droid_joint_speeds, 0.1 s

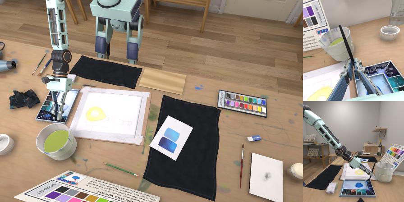R joints 9 58 14 85 1 -14 -15, 809 35 78, 78 10 -62, 12 -99 -1, 8. Torso joints 326. Base. Camera 1142 615 936, -52 -17 -84, -28 96 -2

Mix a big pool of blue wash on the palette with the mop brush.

[0.05, -0.08, 0.03, 0.17, -0.01, -0.09, -0.01, 1.00, -0.002, 0.000, 0.000, 0.00]
